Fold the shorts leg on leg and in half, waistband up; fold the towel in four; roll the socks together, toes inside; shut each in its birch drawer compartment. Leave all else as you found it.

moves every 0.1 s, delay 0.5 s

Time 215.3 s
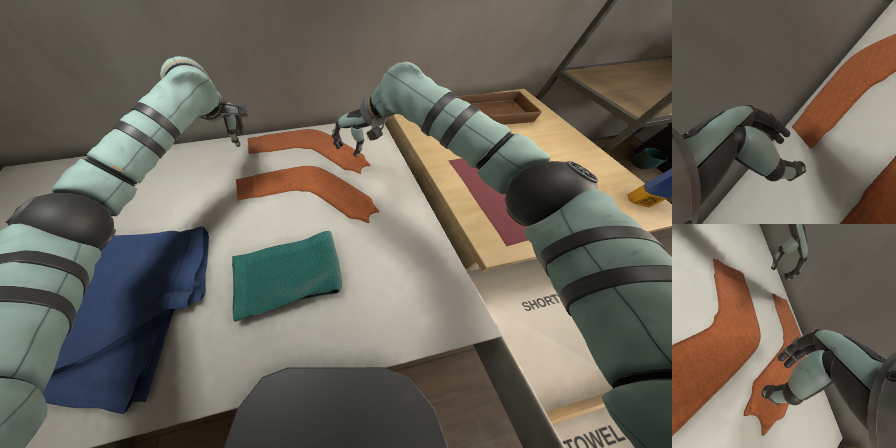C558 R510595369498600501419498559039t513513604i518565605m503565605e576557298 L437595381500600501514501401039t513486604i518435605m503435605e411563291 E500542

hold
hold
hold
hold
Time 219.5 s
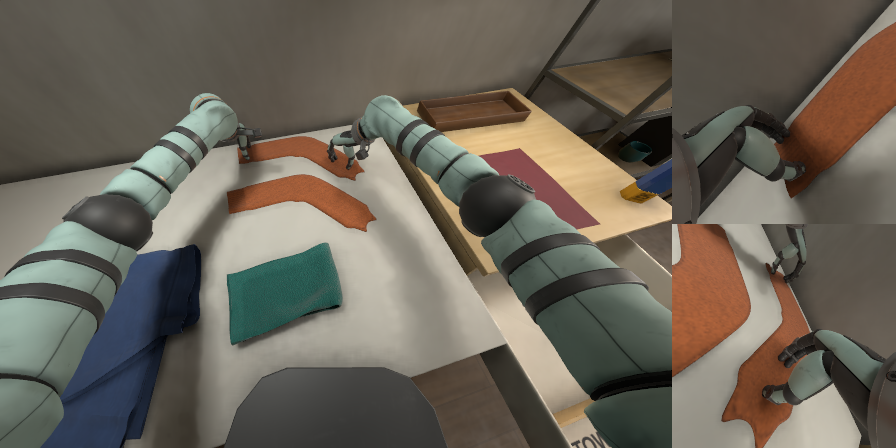C557 R506613376497600502420497560039t513513604i518565605m503565605e561564298 L434613389500600503523503403039t513487604i518435605m503435605e421568293 E500542

hold
L500502498
Lt500502500
hold
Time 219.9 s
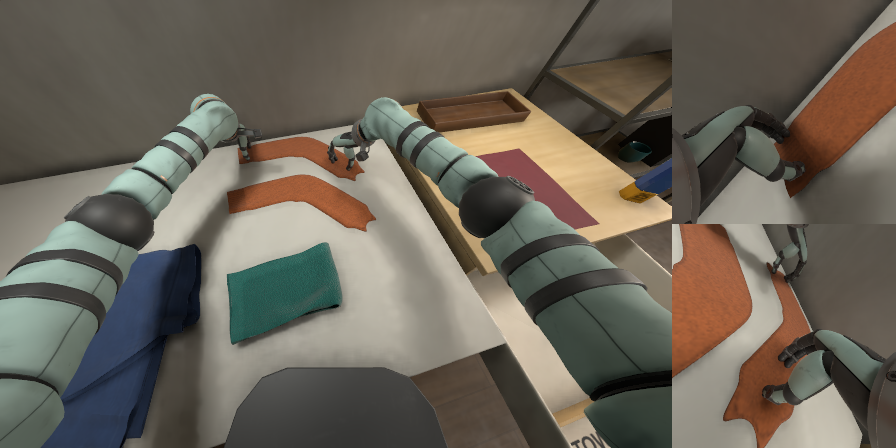C557 R506613376497600502420497560039t513514604i518565605m503565605e561564299 L434614390500600503522503403039t512486604i518435605m503435605e421568293 E500542

Lt501502500
Rt500505500i500495500m500495500 Lt500496500i500505500m500505500
R500501499
R499501500i500495500m500495500 L500501498
R498501500501500501500t500505500i500495500m500495500 Lt500495500i500505500m500505500
R498500500i500495500m500495500 L500502499
R498501500i500495500m500495500 Lt500496500i500504500m500505500
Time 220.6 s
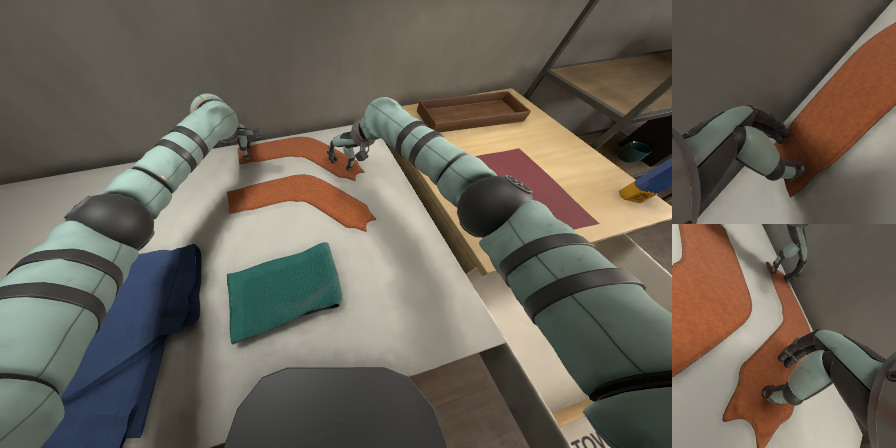C557 R506613377498600502420497560039t513513604i518565605m503565605e560564299 L434614390500600503522503403038t512486604i518435605m503435605e421568293 E500542

Rt500504500i500495500m500495500 Lt500495500i500505500m500505500
R499501499t500504500i500495500m500495500 Lm500505500
R498501500501500501500t500504500i500495500m500495500 Lt501495500i500505500m500505500
R498500500t500504500i500495500m500495500 L500502499501500501500t501495500i500505500m500505500
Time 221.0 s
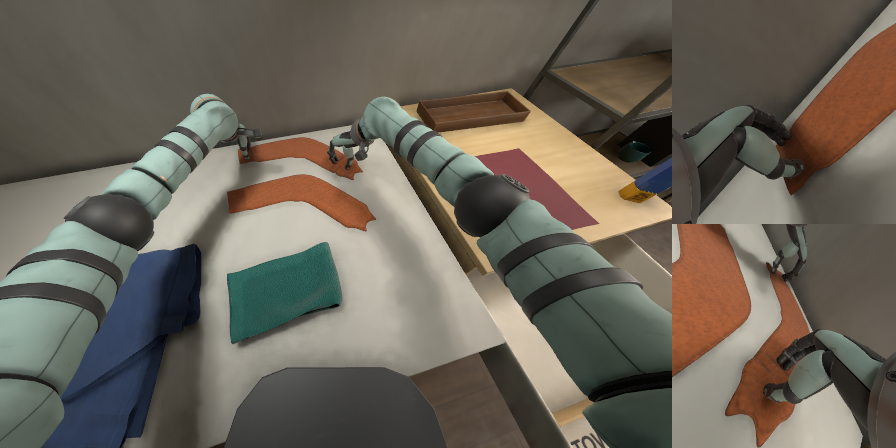C557 R506613377497600502420496560029t513517604i517559605m503559605e558563299 L434614390500600503522503403030t512483605i518441605m504441605e421568293 E500542

R499500500501500501500t500504500i500495500m500495500 Lt501494500i500505500m500505500
R499501500t500505500i500495500m500494500 Li500505500m500505500
R498501499501500502500t500505500i500494500m500494500 L500503499501500500500t500494500i500505500m500505500
R498501499t500505500i500494500m500494500 Lt500494500i500505500m500505500
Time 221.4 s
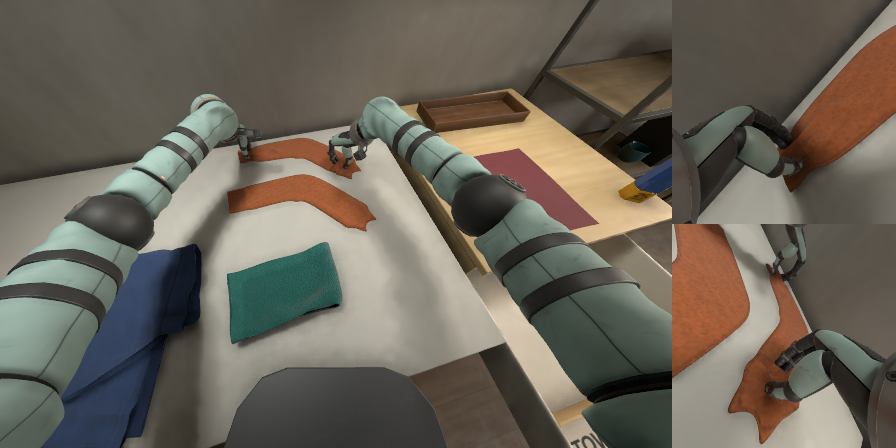C557 R505613378497600502420496560021t512520604i517553605m503553605e557563299 L435614390500600503522503403021t512480605i518446605m504447605e421568294 E500542

R499501500501500501500t501505500i500494499m500494499 L500502499t500494500i500506500m500505500
R499501500501500501500t501505500i500493498m500494499 L500502499501499500500t500494500i500506500m500505500
R499501499501500501500t500505500m500494499 Lt500494500i500507499m500505500
R500502499t500504500 Lt500493499i500506498m500506499
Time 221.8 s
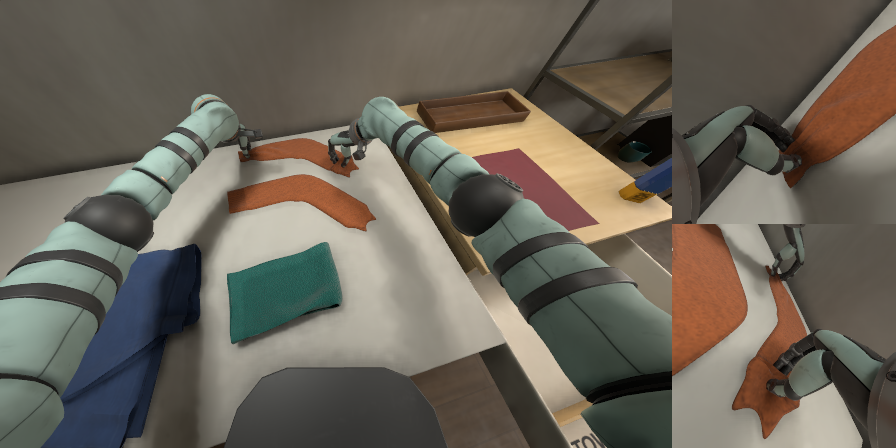C557 R504613379495600503420494560011t512524604i517548606m503547606e556563299 L435613390499600503522504403011t513476605i518451605m504452605e421568293 E500542

Rt501512496i499493497m501495497 Lt502486495i499509496m500506497
R501502498t503524490i498485493m501491495 Lt503474489i497517492m501510494
R501501498t504532484i497480489m502488493 Lt505466482i496523488m501512492
Li496522488
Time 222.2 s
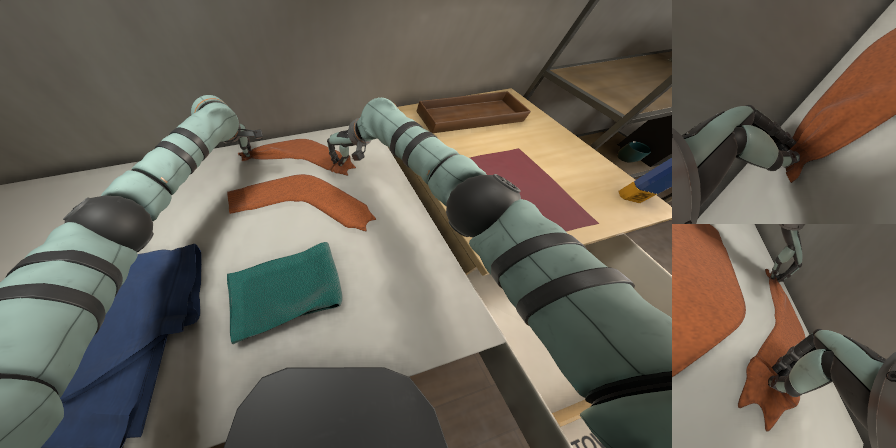C557 R503613379493600505420492560001t512528605i518542605m503542606e556563299 L435613390499600505523505403002t512471605i518456606m503457606e420568293 E500542

L499502498
hold
Ri497480489
Rt504531484
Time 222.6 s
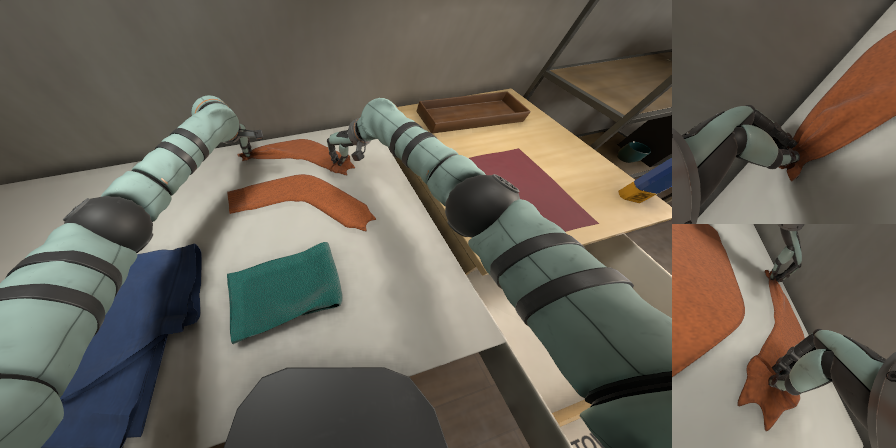C557 R503613379493600505420492560000t513529605i518541605m506541606e555563299 L435613390499600505523505403000t512471605i519458606m504458606e420568293 E500542

hold
Rt504532484m502488493
R501498498 L500498498
R501492497500500499500 L500493498
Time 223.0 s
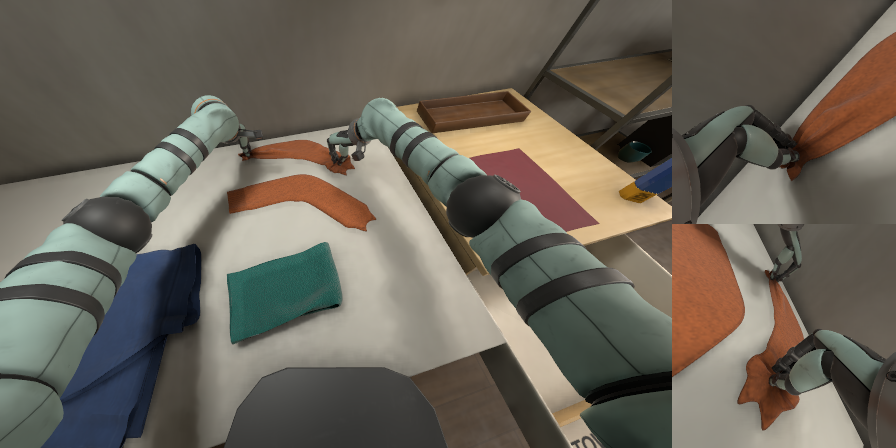C557 R503613379493600505420491560000t513529604i518540605m503540606e556563299 L435613390499600505523505403000t512470605i518458606m505458606e420568293 E500542

R501487496499500498500 L500488497499501500500
R501484494 L500484496
R501484493499500499500 L501484494499500500500
R501485493499500498500 L501485493498500500500
R500487492499500498500 L501488493
R501490492 L500490492499500500500
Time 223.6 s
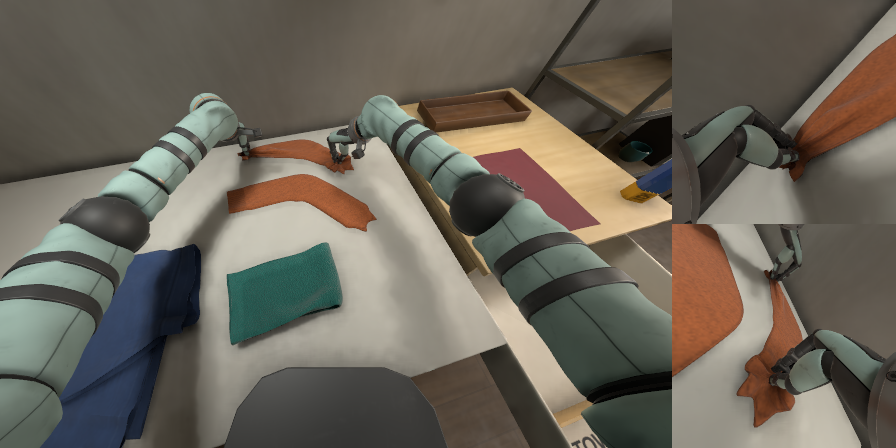C558 R503611378495600504420493560000t513530604i518540605m503539605e557562298 L435611389499600504523504403000t512470605i518458606m505458606e419568292 E500542

R502491490499500499500 L501491490499500500500
R503492487499500499500 L502492488
R503493485499500499500 L502493486499500500500
R503494484499500499500 L502494484
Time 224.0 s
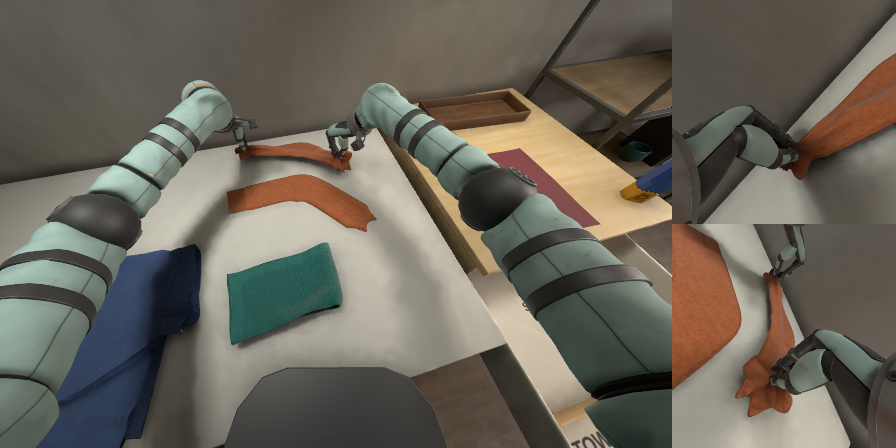C557 R503605376497600503420496560000t513530604i518540605m503538605e560560299 L435605387499600502522502403000t512470605i518458606m505458606e417566292 E500542

R503495484 L501495484
R502497484499500499500 L502497485
R502498488 L501498488499500500500
R502499494 L501498494
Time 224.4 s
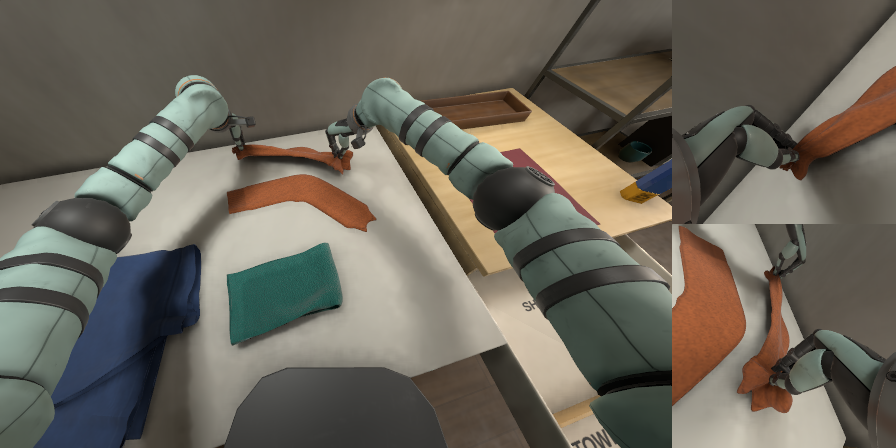C557 R504602372499600502420498560000t513530604i518540605m503538605e567560299 L435602382499600501522501403000t512470605i518458606m505459606e413567290 E500542

hold
hold
R500498498
hold
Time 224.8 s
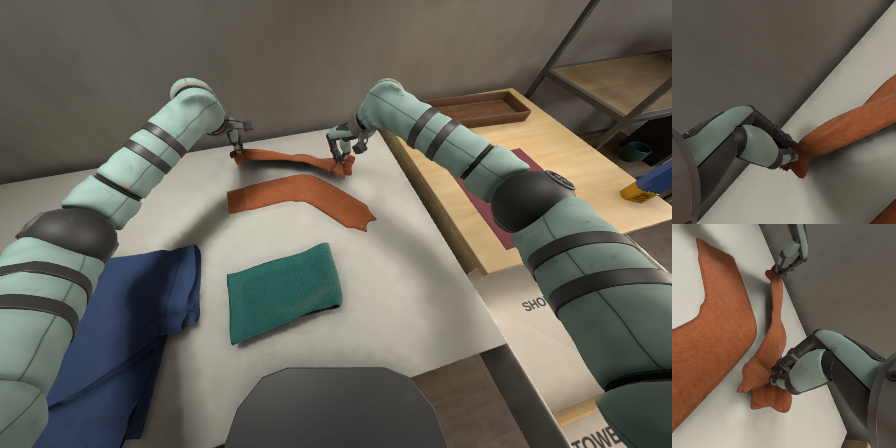C557 R505601366500600501420500560000t513530604i518540605m503538605e573561298 L435601377499600501522501403000t512470605i518458606m505459606e408569287 E500542

hold
hold
R501499495 L501499494
R502499491 L502499489
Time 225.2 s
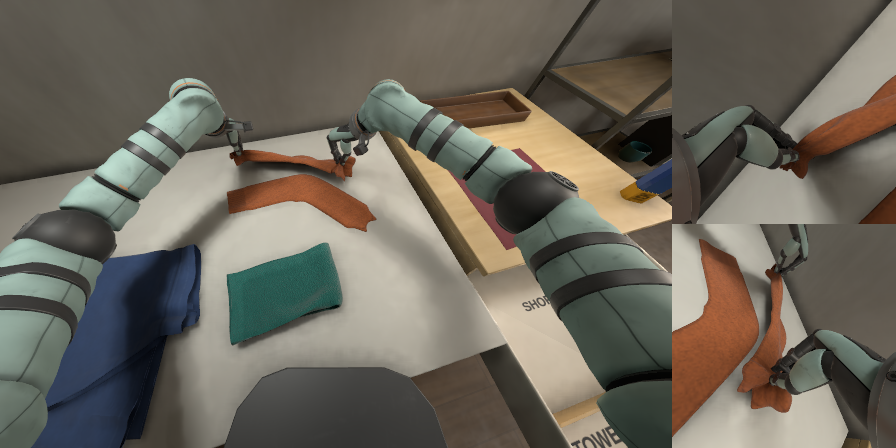C557 R505601366500600500420500560000t513530604i518540605m503538605e573561298 L435602376499600500522500403000t512470605i518458606m505459606e408569286 E500542

R503499489 L501498488500499499500
R503499489 L501498488
R502500489499499500500 L502500488
R502500488 L502500488
R502500488 L502499487
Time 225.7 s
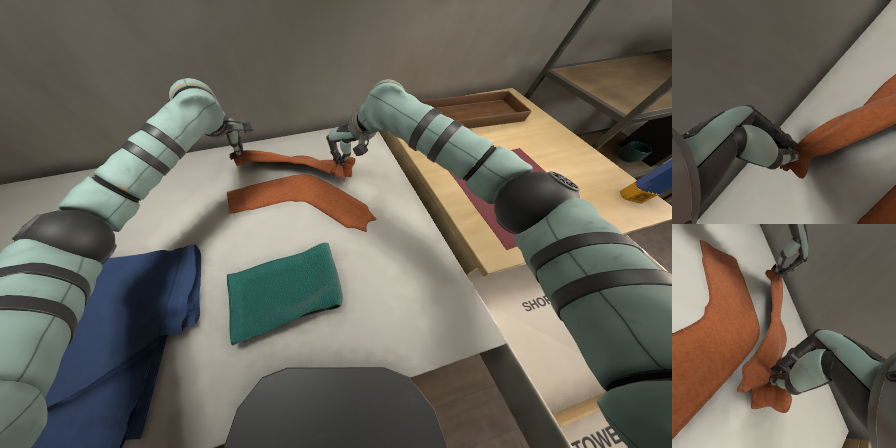C557 R505601364500600500420500560000t513530604i518540605m503538605e575562297 L436602375499600500522500403000t512470605i518458606m505459606e407569285 E500542

R502500488 L502500487500499500500
R502501487 L502500487
R503501487500499500500 L502500486
R502501487e508500498 L502500485
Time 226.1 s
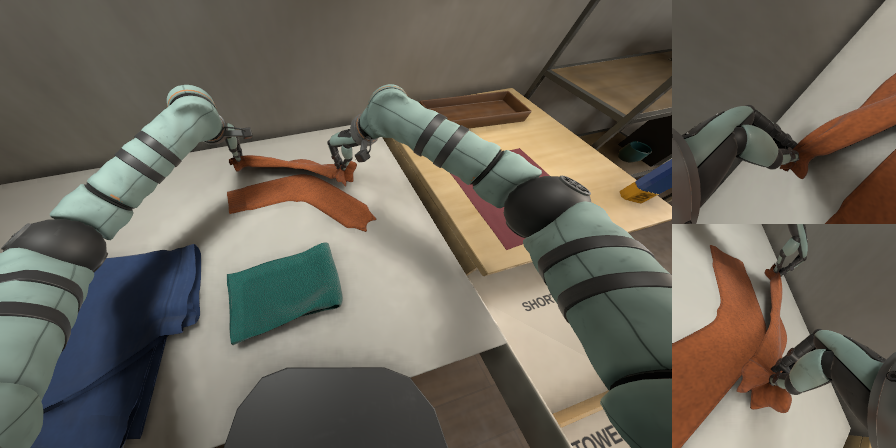C557 R505602360500600500419500559000t513530604i518540605m503538605e578563297 L436602370500600500523500403000t512470605i518458606m505459606e404571283 E500542

R502501486 L502501485e494500495
R502501486 L502501486499499500500
R502501486 L502500486
R502502486500499500500 L502502485
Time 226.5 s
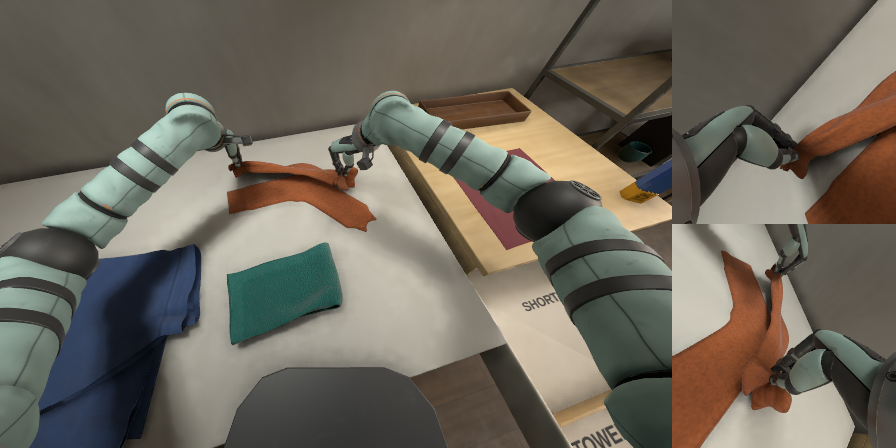C557 R506603355500600500419500559000t513530604i518540605m503538605e582564295 L437603365500600501524500403000t512470605i518458606m505459606e401572280 E500542

R502502487 L502502486
R502502488 L502502486500499500500
R502502488 L502502486
R501503488499499500500 L502502487
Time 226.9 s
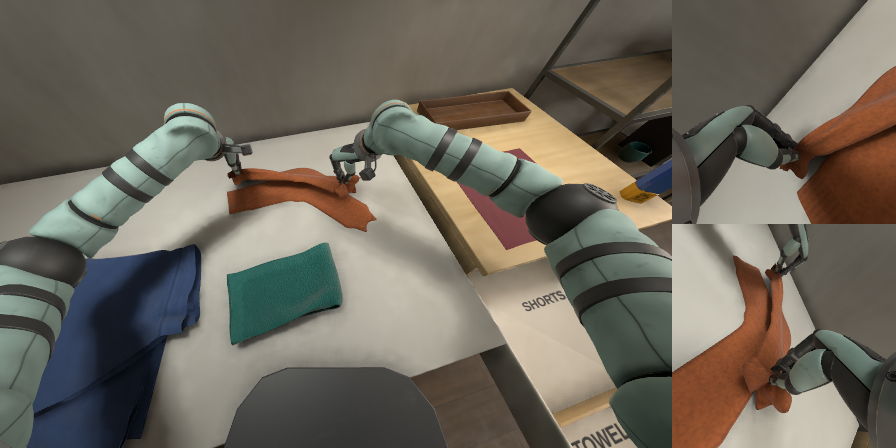C557 R507604350500600500419500559000t513530604i518540605m503538605e587564294 L438604359500600500525500403000t512470605i518458606m505459606e398573277 E500542

R501503488 L502503488
R502503489 L501503488
R502503489 L501502489500499500500
R501503490 L501503489
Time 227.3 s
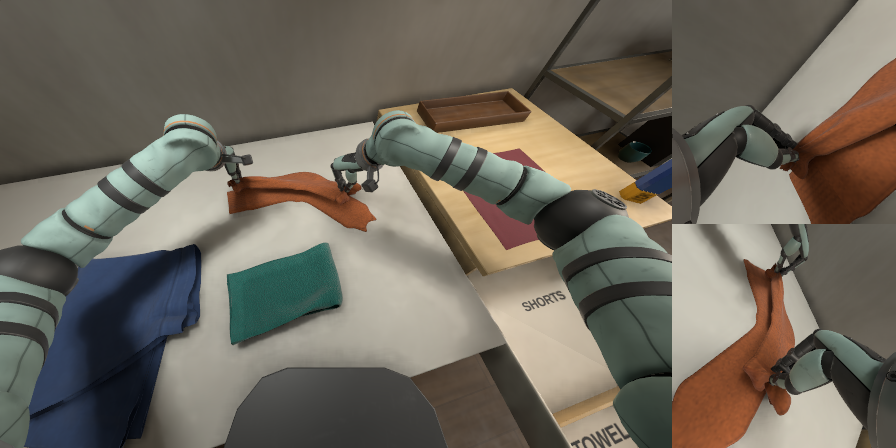C557 R508605344500600500419500558000t513530604i518540605m503538605e590565292 L438606353500600500526500403000t512470605i518458606m505459606e395574274 E500542

R501503491 L502504490
R502504491 L502504491
R502504491 L501503491
L501501494
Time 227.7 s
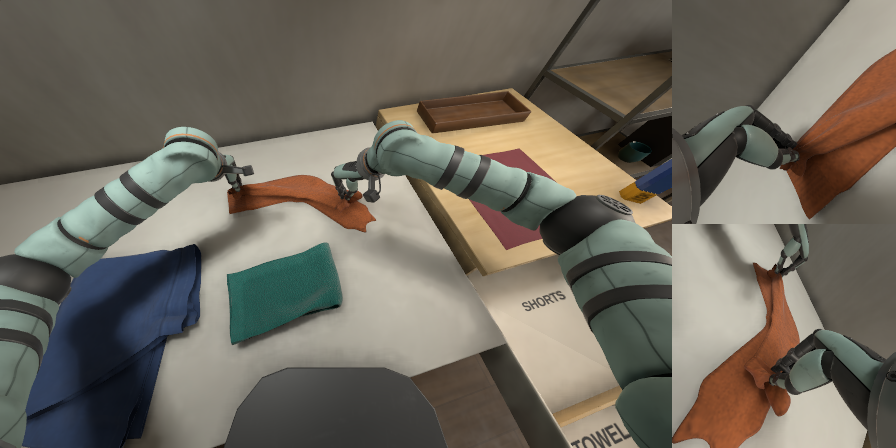C557 R508607340500600500418501557000t513530604i518540605m503538605e592567291 L439607348500600500526500403000t512470605i518458606m505459606e393575271 E500542

hold
L500499499
hold
hold
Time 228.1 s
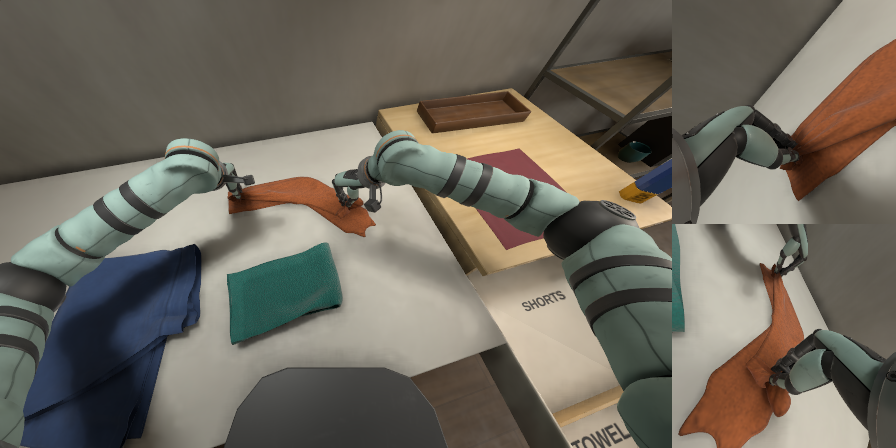C557 R509610336500600499418501557000t513530604i518540605m503538605e594568290 L439610344500600500527500404000t512470605i518458606m505459606e392577269 E500542

hold
R501499497
R502499495 L501498499
R502499494 L502498499
R502499494
R502499493 L502498500
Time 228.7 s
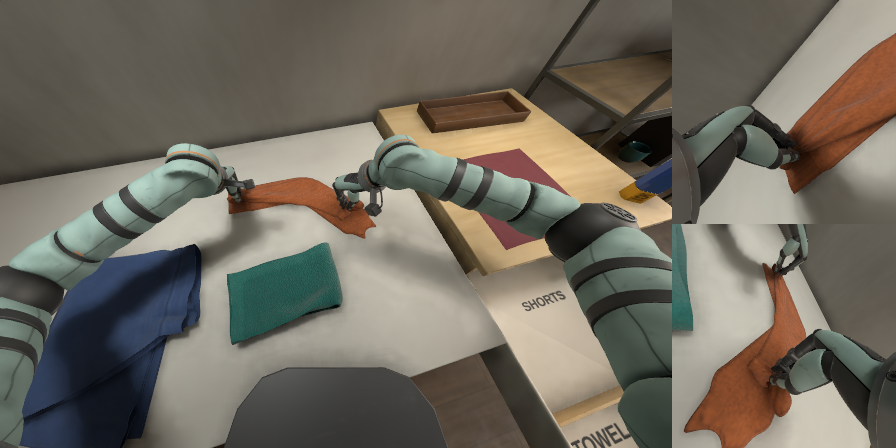C557 R509610336500600499418501557000t513530604i518540605m503538605e594568290 L439610343500600500527500404000t512470605i518458606m505459606e392577269 E500542

R502499493
R502498494
R502498495 L501499499
hold
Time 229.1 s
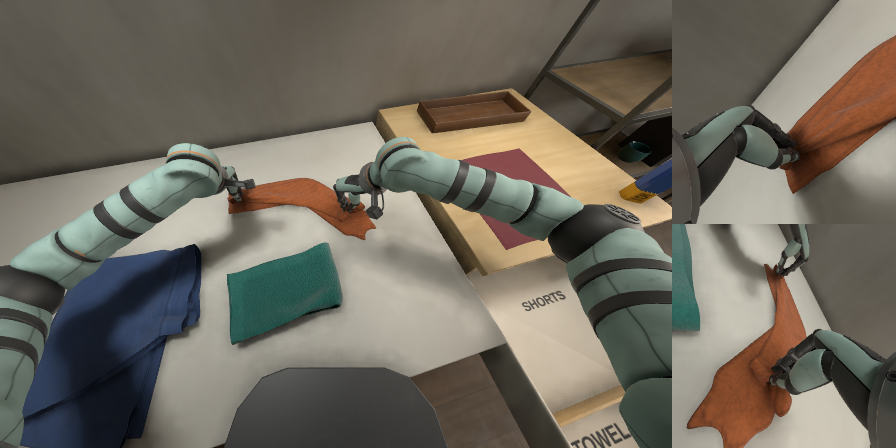C557 R509610334500600499418501557000t513530604i518540605m503538605e595568289 L440610343500600500527500404000t512470605i518458606m505459606e392577269 E500542

L501498499
hold
hold
hold
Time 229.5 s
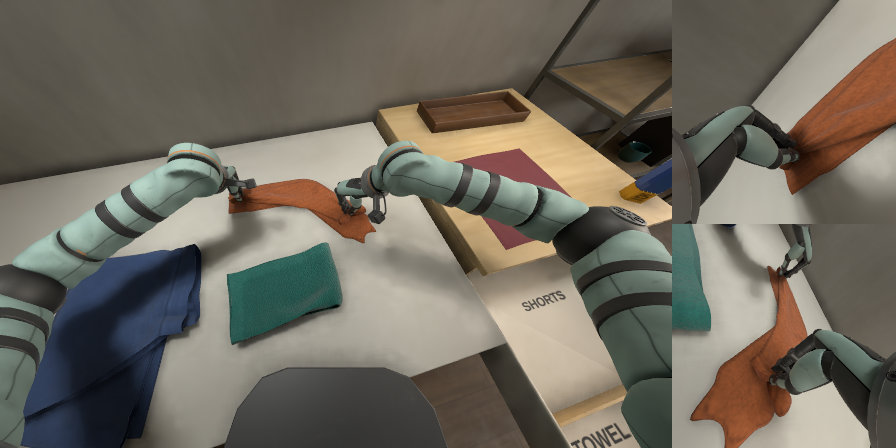C557 R510610331500600499418501557000t513530604i518540605m503538605e596568288 L440610344500600500527500404000t512470605i518458606m505459606e392577270 E500542

hold
R500499499501500500500t503527487i498483491m501492495 Lt504471486i497519491m500509495
Rt502511495i499499498m500506499 Lt502488494i499500499m499496498
Rt500491500i500518501m500522501 Lt500509499i500484500m498484500
Rt500483500i500521500m500522500 Lt500517500i500478500m497478500
Rt501479501i500524500m500519500 Lt500521501i499478499m498480500
Rt500486500i500514499m500512499 Lt500514500i500486499
Rt500495500i500506500m500506500 Lt500505500i500495500m500495500
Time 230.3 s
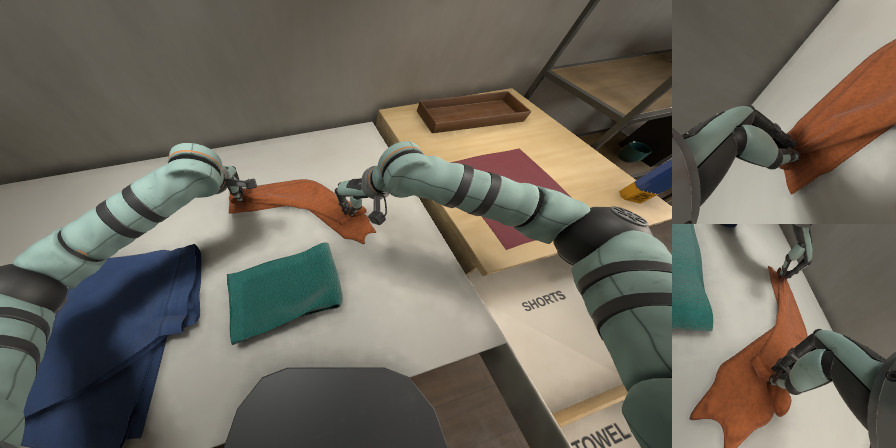C557 R510610331500600500418500557000t513530604i518540605m504539605e596568288 L440610344500600500527500404000t513470605i518458606m506458606e392577270 E500542

Lm500499500
hold
Lt500499500
hold
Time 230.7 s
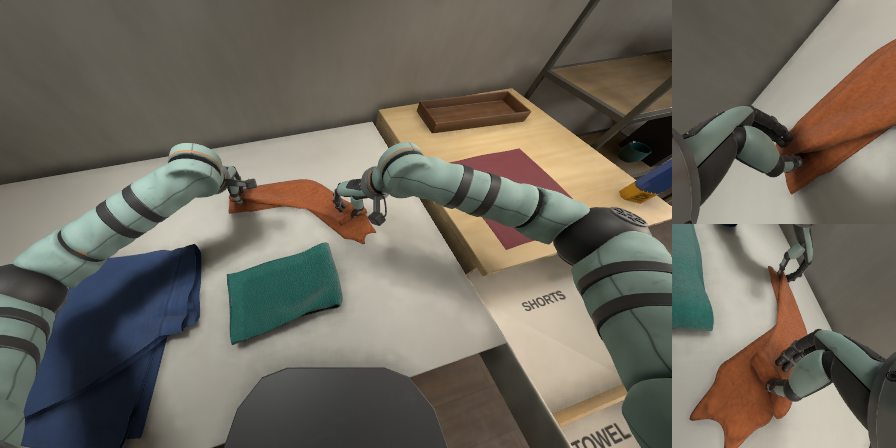C557 R510610331500600500418500557034t513515604i517563605m503561605e596568288 L440610344500600500527500404036t513485605i518437605m503437605e392577270 E500542

hold
R501492498 L500491499
R501486498 L499483499
R501485498 L499480498
R502485498 L498481498
R502485498 L498483498
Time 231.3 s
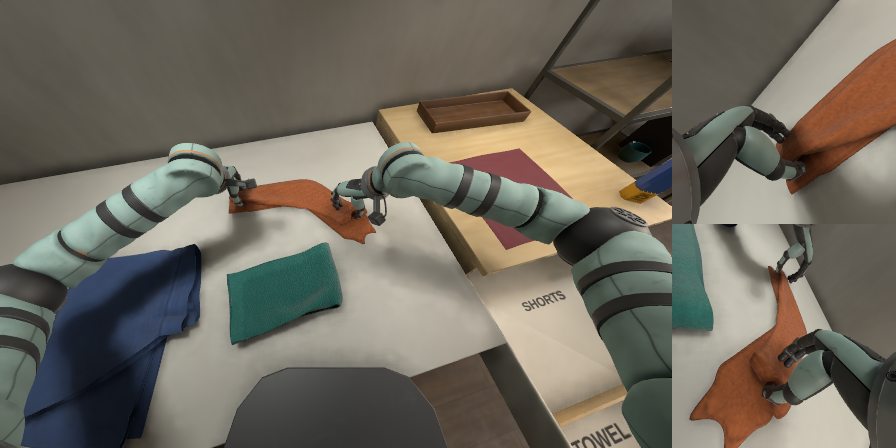C557 R510610331500600500418500557040t513513604i517565605m503565605e596568288 L440610344500600500527500404040t513487605i518434606m503434605e392577270 E500542

R503487498 L497484498500501500500
R504489498 L494484497500502500500
R505490496 L491484496500502500500
R508491495 L489486494500502500500
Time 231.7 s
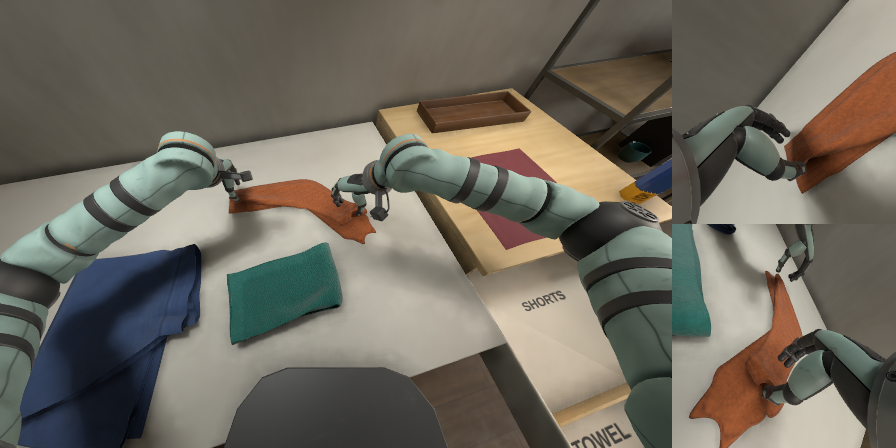C557 R510604331500600500418500557040t513513604i517565605m503565605e597565289 L440603343500600500527500404040t513487605i518434606m503434605e391573271 E500542

R511492495 L486487493500502500500
R513492494 L484488492500502500500
R514493493500501501500 L483489491
R515495493 L482491491500502500500
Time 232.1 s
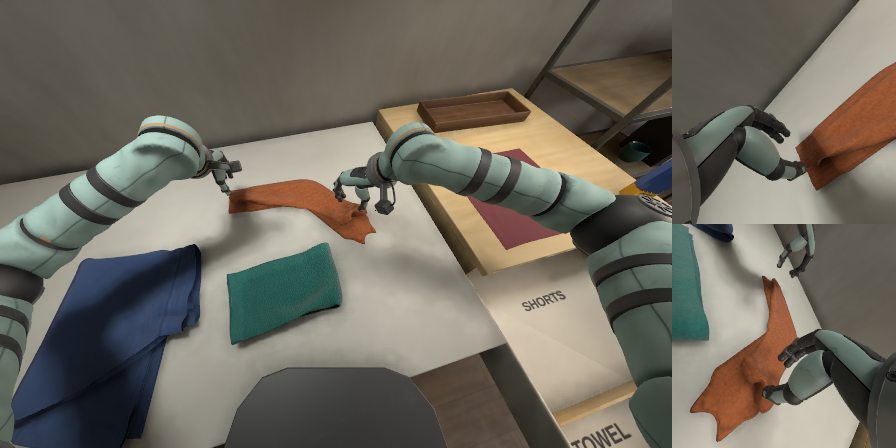C557 R512600330500600500418500557040t513513604i517565605m503565605e599562289 L437597342500600500524500403040t513487605i518434606m503434605e389569270 E500542

R515496492 L482492491
R515497492 L482494491500501500500
R514498493 L483496491500501500500
R509498496 L489497494
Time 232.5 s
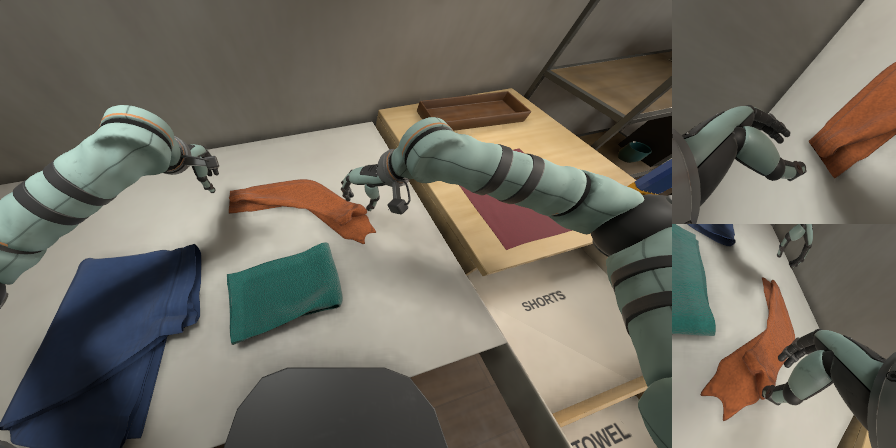C557 R517597328500600500418499558040t513513604i518565605m503565605e604560286 L430592339500600500522500402040t513487605i518434606m503434605e383565264 E500542

hold
hold
hold
hold
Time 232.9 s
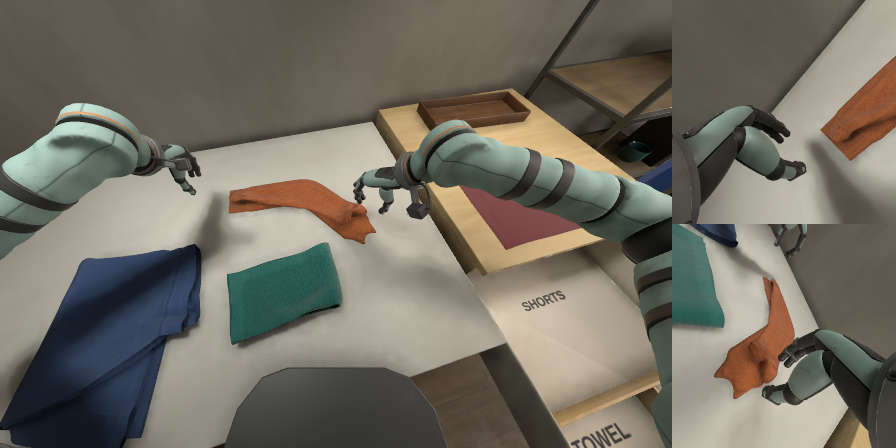C557 R524596325499600500419499558040t513513604i518565605m503565605e610558282 L422590336501600500519500402040t513487605i518434606m503434605e378562257 E500542

hold
R497501495500501500500t500505500i500495500m500495500
R493503492500502501500
R492505492501502501500t500505500i500495500m500495500
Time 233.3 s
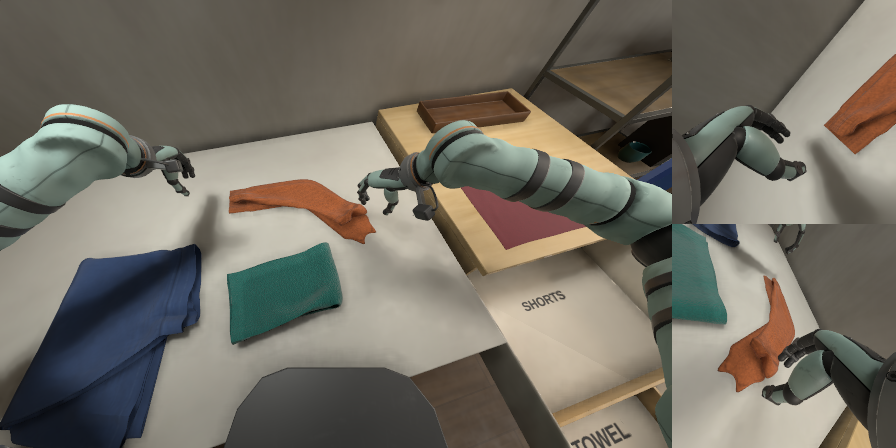C557 R524596325499600500419499558040t513513604i518565605m503565605e611558281 L421590335501600500519500402040t513487605i518434606m503434605e377561256 E500542

R492506492501502501500i500498500m500499500
R491507492501502501500t501512498i500493499m500496499
R492508493501503501500t500501500i500499500m500499500
R493509494501503501500t500509498i500493499m500495499
R494509494501503501500t499496501i500502501m500500501
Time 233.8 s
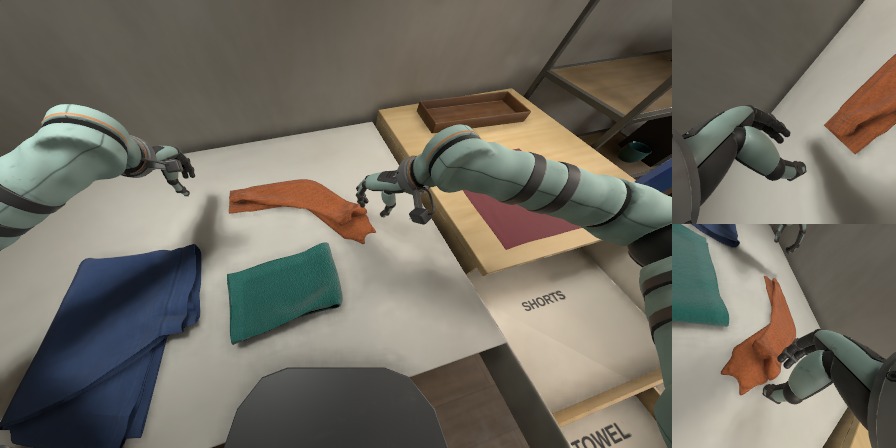C557 R522598323499600500420499560032t513517604i517561605m504561605e610560282 L421590336500600500519500402040t513487605i518434606m503434605e377561257 E500542

R495510496501503501500i500502500
R497510497501502501500m500502500
R498509498
R498509499
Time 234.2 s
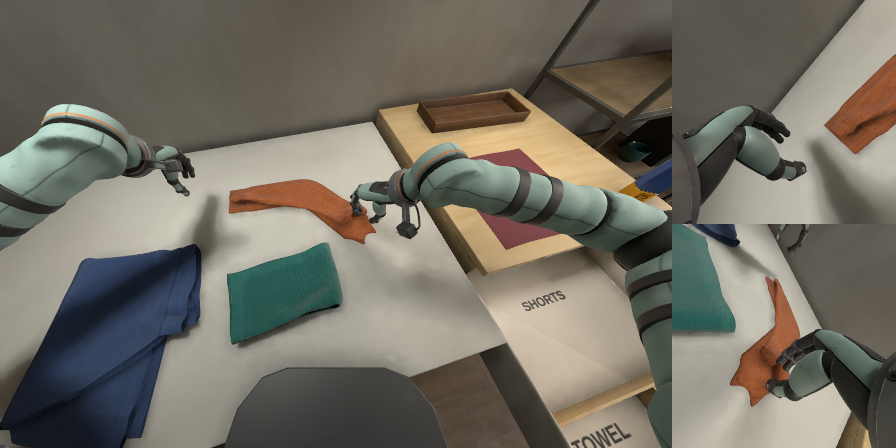C557 R518601320497600502422497563022t513523604i517557605m504559605e608564282 L421590336500600500519500402040t513487605i518434606m503434605e377561257 E500542

R499510501
R499509501
R500504500
hold
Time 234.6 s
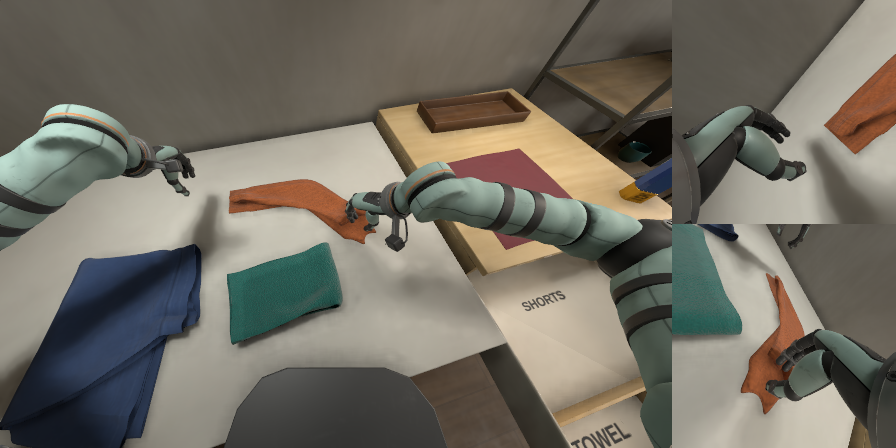C557 R516606319496600503424495565026t512520605i517559605m504559605e607568282 L421590336501600500519500402040t513487605i518434606m503434605e377561257 E500542

R501499499
hold
hold
hold
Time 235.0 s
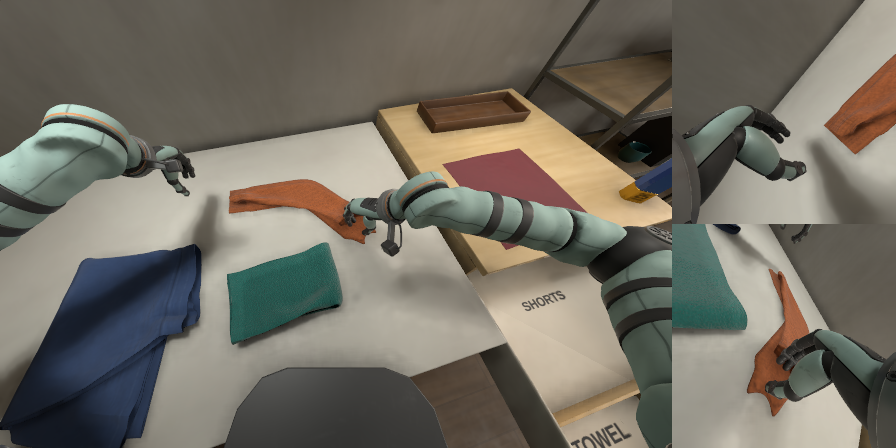C557 R515611320496600503424495565026t512520605i518559605m504559605e606571281 L421590336501600500519500402040t513487605i518434606m503434605e377561257 E500542

R500499499
R500501499
R500502499
R501501499
hold
R500499499
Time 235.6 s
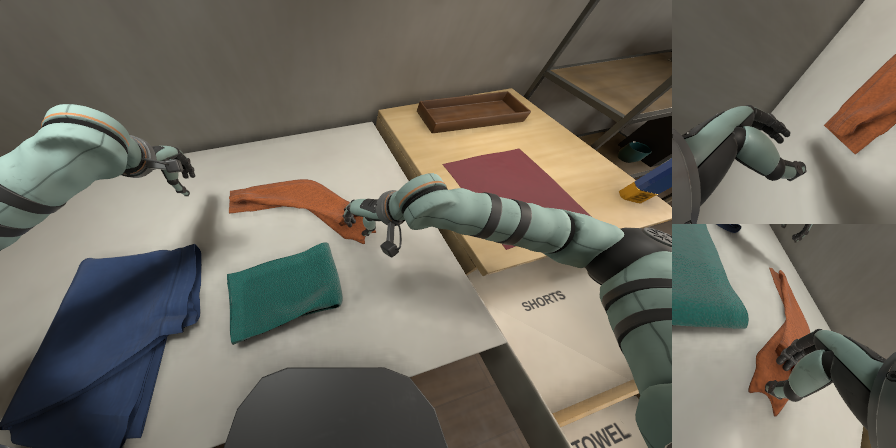C557 R516611320496600503424495565026t512520605i518559605m504559605e606571281 L421590336500600500519500402040t513487605i518434606m503434605e377561257 E500542

R500500499
hold
R500500499
R500501499
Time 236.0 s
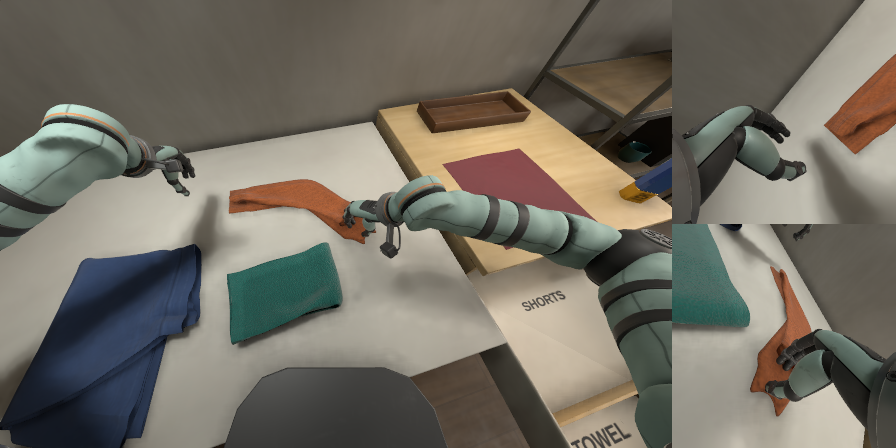C557 R516612320496600503424495565026t512520605i518559605m504559605e606571281 L421590336501600500519500402040t513487605i518434606m503434605e377561257 E500542

R500501499
R501501499
R501501499
hold
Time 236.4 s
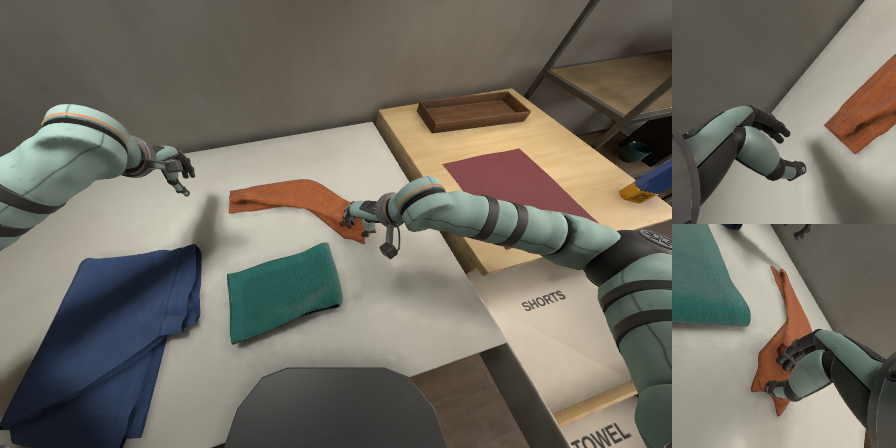C557 R515613320496600503424495565026t512520605i518559605m504559605e606572281 L421590336500600500519500402040t513487605i518434606m503434605e377561257 E500542

Rm500500501
Rt501499500
hold
hold
